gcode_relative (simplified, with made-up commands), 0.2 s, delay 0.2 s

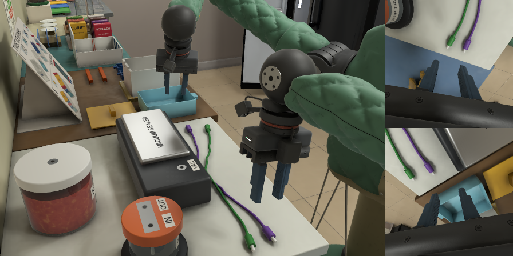R 490 -446 133, -8 -25 -97, 83 -55 7, 36. L 613 41 129, 17 8 -98, -97 21 -15, 36. Camera 1015 383 539, -51 -72 -48, -82 58 -1

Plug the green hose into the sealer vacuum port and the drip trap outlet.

T1 G91 G1 X-21.2 Y18.7 Z-20.0 A-4.1 B3.7 C0.3 S36.0
T2 G91 G1 X3.9 Y-5.9 Z-19.2 A8.9 B-0.3 C-4.7 S36.0
